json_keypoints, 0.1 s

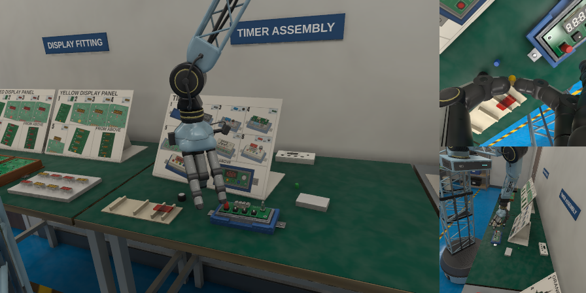R 378 208 857, 0 0 -100, -16 -99 0, 4, tips 0 -16 158, 30 105 171, 0 12 161, -30 113 167. Base. Camera 86 -453 1216, 46 82 -34, 86 -50 -5
{"arm": {"points": [378.1, 208.5, 977.1, 379.9, 220.1, 857.1, 376.0, 196.3, 857.1], "thumb": [0.0, -15.7, 158.3], "index": [30.3, 105.2, 171.3], "middle": [0.0, 11.9, 160.7], "ring": [-30.3, 113.1, 166.8]}, "base": [0.0, 0.0, 0.000]}

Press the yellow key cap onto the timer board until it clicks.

{"arm": {"points": [401.2, 157.9, 981.1, 404.7, 167.0, 861.1, 397.2, 148.4, 861.2], "thumb": [0.0, -13.4, 156.5], "index": [30.3, 105.0, 171.4], "middle": [0.0, 7.1, 158.4], "ring": [-30.3, 114.7, 165.8]}}
